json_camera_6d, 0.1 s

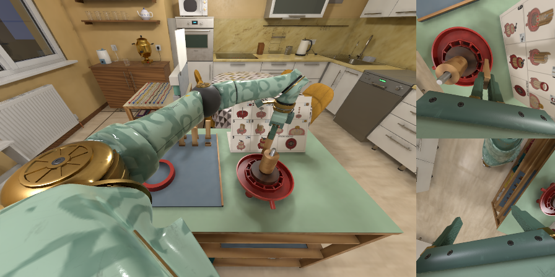R 413 201 50, 0 77 64, -65 -49 59, 110. L 265 -14 580, -1 77 64, 49 -56 67, 11. Base. Head 50 40. Camera 564, 0 -77 -64
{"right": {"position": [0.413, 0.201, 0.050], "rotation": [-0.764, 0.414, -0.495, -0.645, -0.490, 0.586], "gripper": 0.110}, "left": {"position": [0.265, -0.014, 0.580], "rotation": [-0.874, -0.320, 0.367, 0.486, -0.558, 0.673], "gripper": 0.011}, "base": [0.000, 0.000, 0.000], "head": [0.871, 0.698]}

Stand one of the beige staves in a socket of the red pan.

{"right": {"position": [0.413, 0.201, 0.050], "rotation": [-0.764, 0.414, -0.495, -0.645, -0.491, 0.585], "gripper": 0.110}, "left": {"position": [0.287, -0.005, 0.572], "rotation": [-0.853, -0.336, 0.399, 0.522, -0.547, 0.654], "gripper": 0.000}, "base": [0.000, 0.000, 0.000], "head": [0.870, 0.698]}
